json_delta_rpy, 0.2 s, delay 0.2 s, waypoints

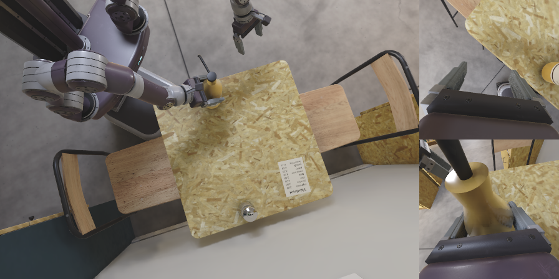R 470 101 892, 55 64 -53, 76 -65 0, 84. L 501 337 879, 38 -11 -92, -27 -96 1, 94. Camera 591 -178 1855, -5 10 -99, 89 46 0

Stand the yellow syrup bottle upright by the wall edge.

{"right": {"position": {"x": -0.2, "y": -1.5, "z": 27.4}, "rotation": {"roll": 0.4, "pitch": -0.4, "yaw": -0.4}, "grip": 0.78}, "left": {"position": {"x": -0.7, "y": -1.2, "z": 0.8}, "rotation": {"roll": 0.1, "pitch": -0.2, "yaw": -0.7}}}
